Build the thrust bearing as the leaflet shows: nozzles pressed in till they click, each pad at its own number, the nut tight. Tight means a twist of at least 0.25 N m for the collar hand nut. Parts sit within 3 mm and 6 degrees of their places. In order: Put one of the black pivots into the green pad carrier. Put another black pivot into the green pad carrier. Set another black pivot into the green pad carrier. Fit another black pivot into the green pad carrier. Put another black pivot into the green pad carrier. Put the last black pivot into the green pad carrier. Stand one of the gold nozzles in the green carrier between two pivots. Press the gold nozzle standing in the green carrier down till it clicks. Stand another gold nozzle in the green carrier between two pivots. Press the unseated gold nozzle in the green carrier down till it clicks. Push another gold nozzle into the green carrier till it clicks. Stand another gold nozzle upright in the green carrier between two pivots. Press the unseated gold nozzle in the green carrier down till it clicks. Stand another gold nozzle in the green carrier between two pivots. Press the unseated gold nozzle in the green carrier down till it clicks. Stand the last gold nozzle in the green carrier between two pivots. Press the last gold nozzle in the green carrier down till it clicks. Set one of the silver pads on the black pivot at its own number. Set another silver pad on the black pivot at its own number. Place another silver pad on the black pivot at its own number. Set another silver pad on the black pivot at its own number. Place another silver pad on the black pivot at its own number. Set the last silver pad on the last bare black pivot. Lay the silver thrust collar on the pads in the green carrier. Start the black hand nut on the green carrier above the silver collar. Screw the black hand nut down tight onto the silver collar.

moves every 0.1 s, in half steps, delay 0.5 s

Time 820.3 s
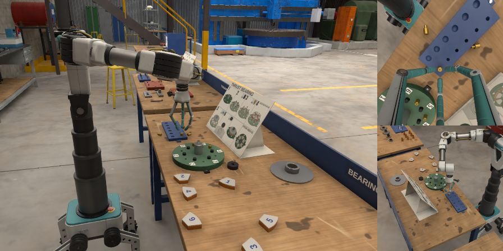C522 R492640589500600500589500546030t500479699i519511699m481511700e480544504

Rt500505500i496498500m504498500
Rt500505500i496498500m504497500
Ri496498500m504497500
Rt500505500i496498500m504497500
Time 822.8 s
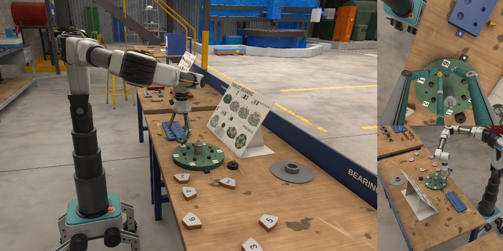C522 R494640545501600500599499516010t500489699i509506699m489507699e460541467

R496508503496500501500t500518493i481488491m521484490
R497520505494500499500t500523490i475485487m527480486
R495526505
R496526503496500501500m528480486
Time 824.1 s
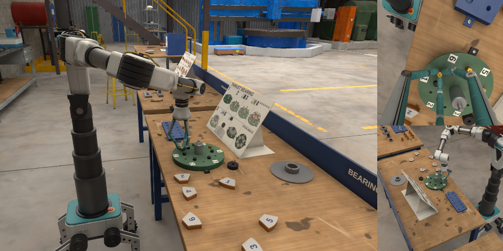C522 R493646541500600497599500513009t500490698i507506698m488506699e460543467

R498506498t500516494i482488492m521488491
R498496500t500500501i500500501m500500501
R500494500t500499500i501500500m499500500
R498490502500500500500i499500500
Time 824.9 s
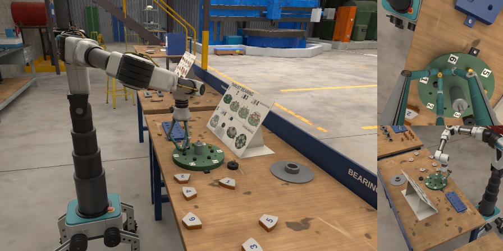C522 R493646541500600497599500513010t500489698i508507698m488507699e460543467

R412468630502578498500i512505502m492505501e554506573
R405482644502592498500t500494501e562516593
R402492647504602499500e563520608
R400498649504606499500i501500500e560530622
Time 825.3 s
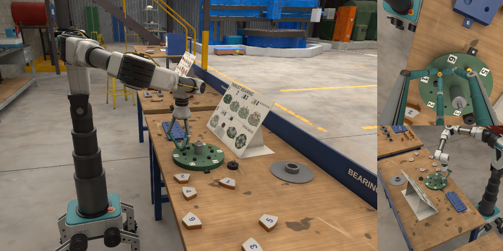C522 R493643542500600497599501511014t500488698i509507698m486508699e460542467

R401510645504602499500e553540628
R406524640504592499500e543548632
R420538617504574499500
R439544590504554499500
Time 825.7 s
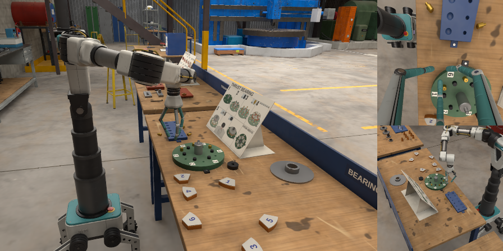C522 R482637560501600497597499476038t500475699i521513699m477513700e468542477

R460534555502532500500
hold
hold
hold
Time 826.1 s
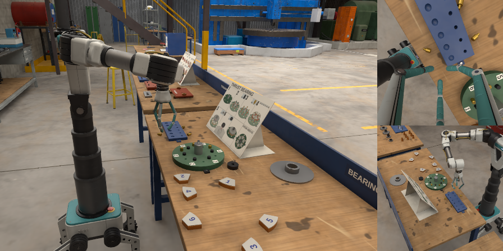C522 R467638582500600499571499429039t500474699i522513699m477513700e478547498

hold
hold
R498516500
R500532500500498500500
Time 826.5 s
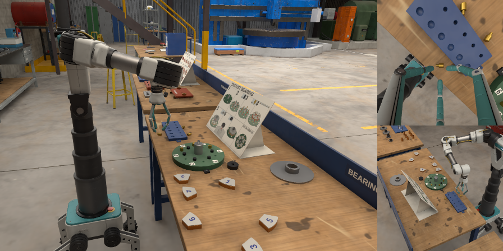C522 R459644594500600500552499415039t500474699i522513699m477513700e480553510

R500544500
R500544500t500502500i498499500m503498500
R498532500t500504500i496498500m505497500
R498518500t500504500
Rt500504500i496498500m505497500
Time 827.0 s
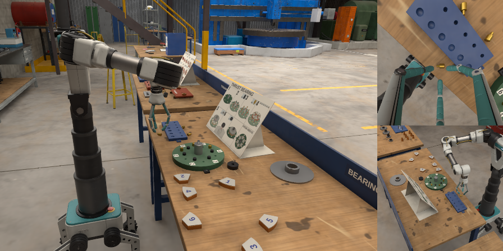C522 R459645594500600500552500415039t500474699i522513699m477513700e480553510

Rt500504500i496498500m505497500
Rt500499500i496497500
Rt500499500i501500500m505497500
Rm505497500
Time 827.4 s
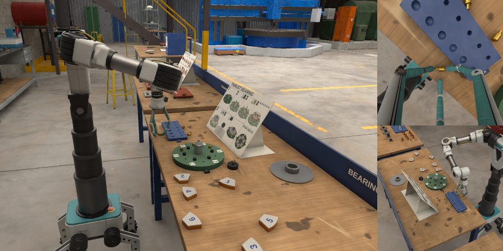C522 R460651594500600500553500415035t500476699i521512699m480512700e479557511

hold
Rm505497500
Rm505497500
hold
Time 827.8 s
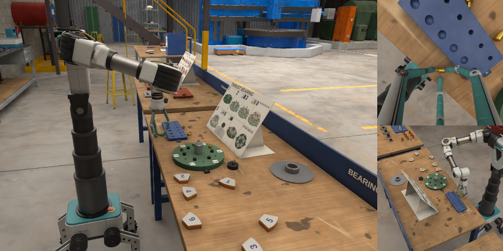C522 R460652594500600500553500415026t500479700i517511700m486508700e479557511

Rm505497500
Rt500502499i497498499m502499499
Rt500506499i492495498m506496497
Rm505497497
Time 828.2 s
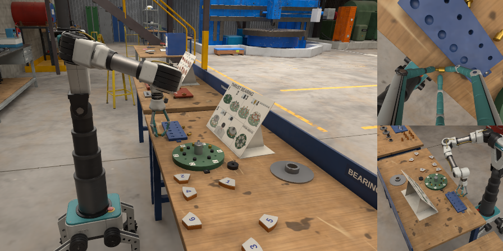C522 R460652594500600500553500415024t500478699i519511700m491505700e479557511

hold
R498494500t500505498
R509474502500504500500
R525450503500510500500i495495498
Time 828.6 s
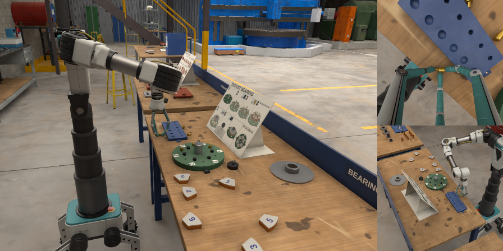C522 R460652594500600500553500415019t500478699i518511699m496502699e479557511

R562436506500522500500
R598438509500536500500
R631454510500550500500
R650472512500560500500
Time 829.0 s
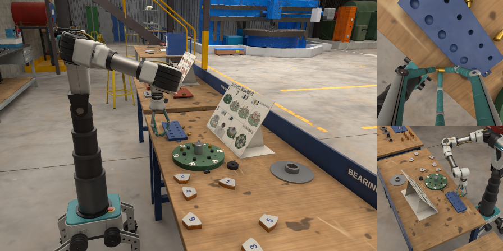C522 R460652594500600500553500415016t500480699i516511699m497501698e479557511

R658484513500568500500
R660494512500570498500e506494521
R660508512500568498500e507500533
R653522511500562498500
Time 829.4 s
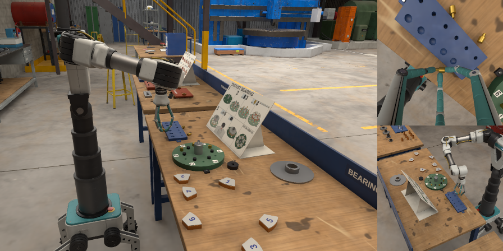C522 R467645595500600500544500410016t500480699i517511699m497501698e480553509

R633536510502550498500
R604548509502538498500t500503499i496496498m503499499
R566548505501524496500t500501500i499499500m501500500
R535542503t500499500i501500500m499500500
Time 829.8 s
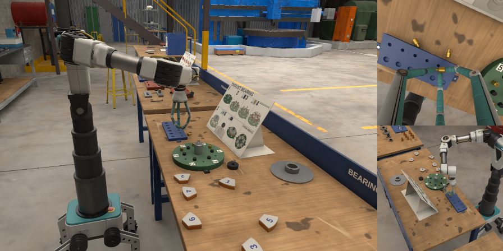C522 R491641596499600500512500401016t500480699i517510699m497501698e480552510

R515528501t500499500i501501500m499501500
R504512501500502498500t500498500i501501500m498501500
Rt500498500i502501500m497501500
Rt500494500i505502500m493504500
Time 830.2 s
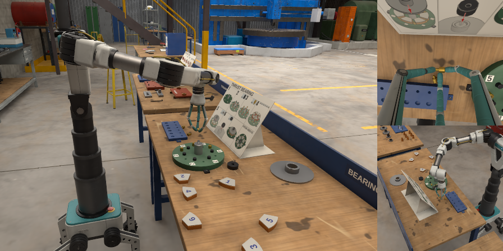C522 R514646598499600500482500402016t500480699i517510699m497502698e481554517

Rt500493501m487507501
R496498501t500496501i503501500m484509501
Rt500500501m488507501
Rt500503500
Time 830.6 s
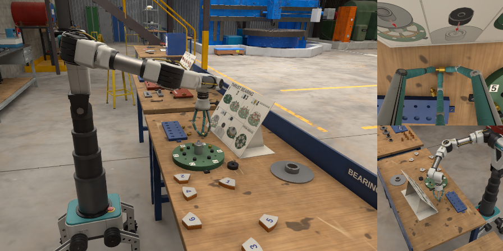C522 R518652598500600500477500403019t500478699i518512699m496502698e481556520

R498496500502500500500t500503500i498498500m503498500
R500482498509494502500t500506500i496497500
R501466496520488506500t500506500i496497500
R500460492537478509500t500502500i499500500m501500500
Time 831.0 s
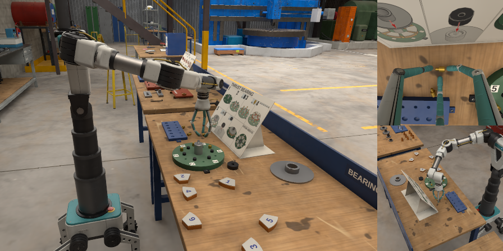C522 R519652598500600500476500403037t500471700i523513700m484509699e481557520

R502462487549472510500t500505498i493496498m507496498
R503470485559468510500t500501500i498499500m501500500
R507472486565466507500t500505499i495497499m504498499
R507476486566466505500t500499501i502501501m497502501
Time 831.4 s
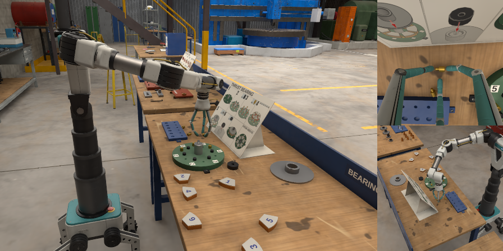C522 R519652598500600501477501403034t500475700i521512700m481511699e481557519

R509478486567468500500
R513488485569468498500
R515500483571470496500
R517514482566476495500
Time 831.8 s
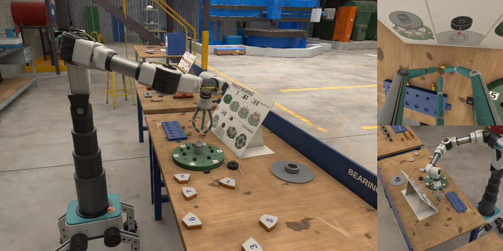C522 R518646598493597523489522403022t500481699i516509699m486508698e478559506

R515522485558480492500
R508518490540488494500
hold
hold
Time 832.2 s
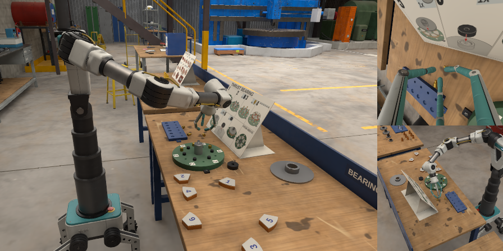C522 R519642598484583553505554416026t500480700i517510699m484510699e471568494

hold
hold
hold
R496514503500502500500
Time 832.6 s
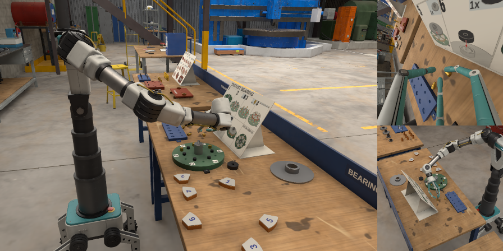C522 R521643597478563574516578439026t500480700i517510699m483510699e464580493

R497530505500504500500
R497544505500506500500
R496544503
R496532501
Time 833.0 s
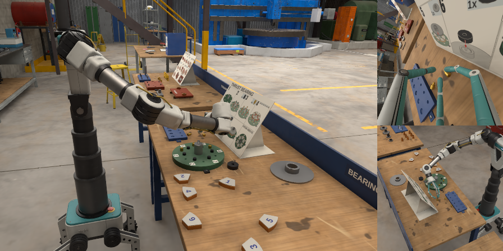C522 R522644597478560577517580442026t500480700i517510699m483510699e464581493

Rt500503500i498499500m502499500
Rt500505500i496498500m504498500
Rt500505500i496499500
Rt500505500i496499500m504499500
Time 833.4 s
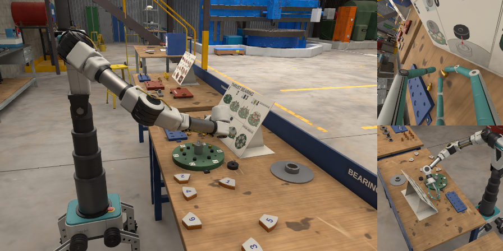C522 R522648597479560577515580442026t500480700i517510699m483510699e463583494

R498500502t500505500i496499500m504499500
Rt500505500i500502500m500501500
Rt500501500i499501500m501501500
Rt500504498i494498498m506498498
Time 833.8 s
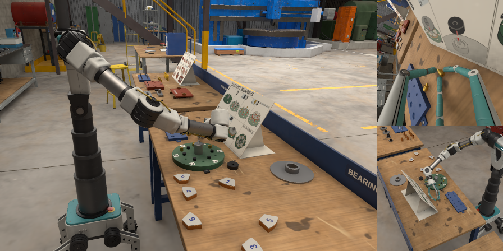C522 R522652597480560577515580442019t500484700i515507699m486507699e462585495

Rt500508496i489495496m512495496
Rt500508497
hold
hold
R497470496498496492500i490496497
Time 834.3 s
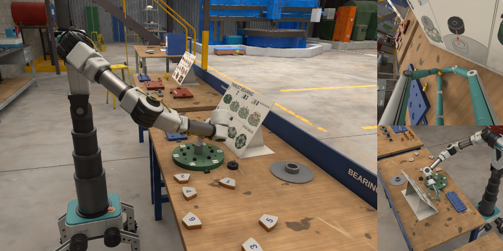C522 R522652597480560577515580442013t500489699i513506699m487506699e462585495

R496438491497494484500
R494394481493488467500
R489366467490482451500
R486360444485472436500t500504499i489495496m512495496
R483372418481466426500
R482404393476460421500
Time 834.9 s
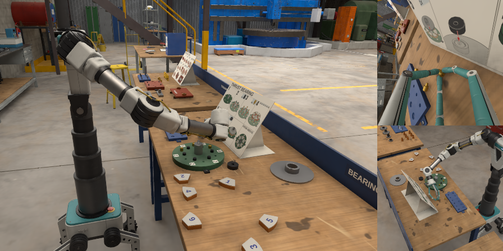C522 R522651597480561577517579442011t500491698i512505699m488506699e462585495

R479436376471456420500
R479462368467454421500i488497496m511496496
R480480365462450424500
R481490367456448427500
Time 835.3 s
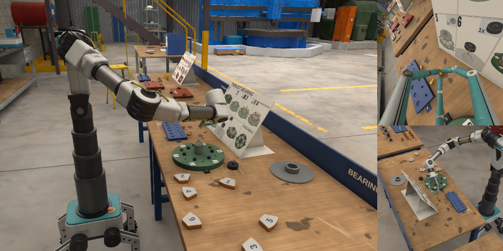C522 R521632591490569572542568440011t500491698i512505699m488506699e461574482

R481494369453446430500i488496496m511497496
R481494367450446435500
R480498363446446438500m512497496
R480508361443446442500m512496496
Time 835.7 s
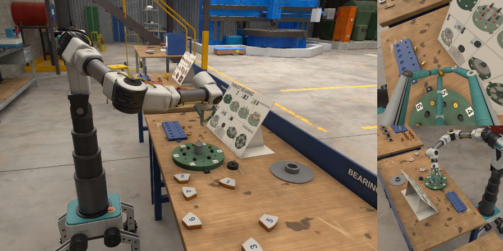C522 R520623571508580560578532446011t500491699i512506699m488506699e454561465

R480526361440446447500
R482556373442450455500t500503499
R483582389445456462500
R487590419456466472500i488497496m512497496
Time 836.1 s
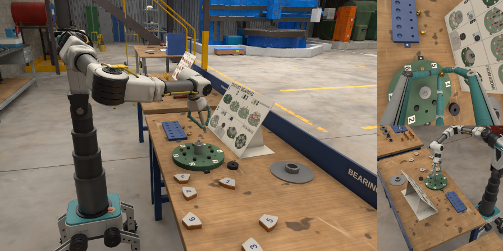C522 R519623548525586543594488469011t500491698i512506699m488506699e443551452

R491582447465474481500
R492556473479484488500
hold
hold
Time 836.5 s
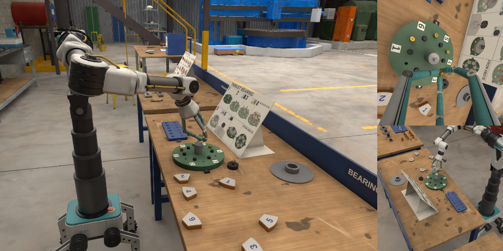C522 R517628526541588525590457505011t500491698i512506699m488506699e431542444

hold
hold
hold
R498504498502500500500
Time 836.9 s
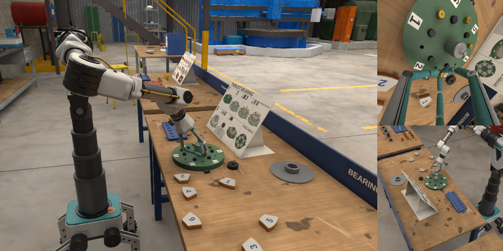C522 R516641516547587516583450526011t500491698i512506699m488506699e429541443

R497512496
R497520496504502499500
R498522498
R498518500i488498496
R498510500500500500500t500502499
hold
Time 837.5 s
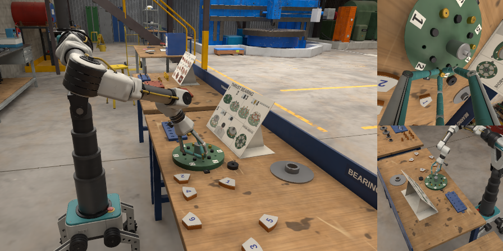C522 R516642516548586516582450526011t500491698i512506699m488506699e429542443

Rt500501500
Rm513497496
Ri488496496
Rt500503499i484494494m516495494
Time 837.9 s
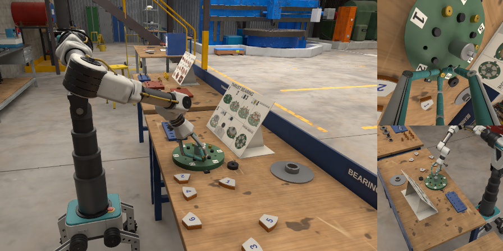C522 R516645515548586517582449525011t500492698i512507699m488507699e429542443

R496506503498500498500t500504499i482493494m519493493
R496510503497500496500t500505499i481492493
R495514503497500495500t500504499i482493494
R495516503497500495500m518494493
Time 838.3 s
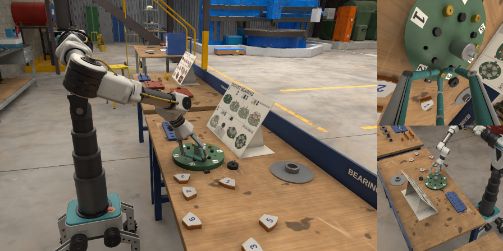C522 R516645515548586517582449525011t500492698i512507699m488507699e429543443

R496514503
hold
Ri482493494m517492494
hold
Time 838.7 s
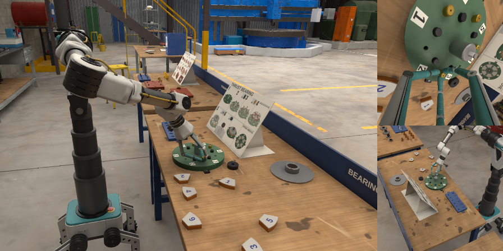C522 R516645515549586516582448525010t500493698i512507699m489507699e429543443

R498510500500500500500
hold
hold
Rt500502500i481494494
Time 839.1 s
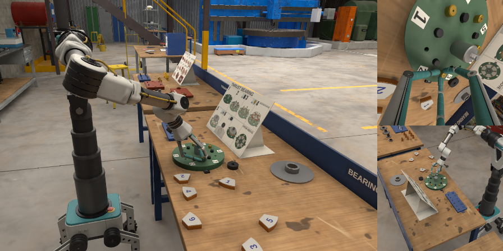C522 R516646515552584515580446526010t500494698i512508699m489508698e429543443

R498508500t500501500i486495495m513494495
R498502500500500500500i495498499m505498499
R498496500t500499500i501500500m499500500
Rm499501500
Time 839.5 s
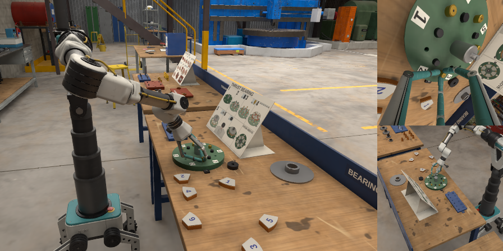C522 R516646515552584516580446526010t500494697i512508699m489508698e429543443

Rt500497500i501501500m499501500
R503492504497502513500t500497500i501501500m498501500
R509490504493502526500t500491500i505503500m495503500
R514486507488500541500t500488501i507504500m493503500e546524527
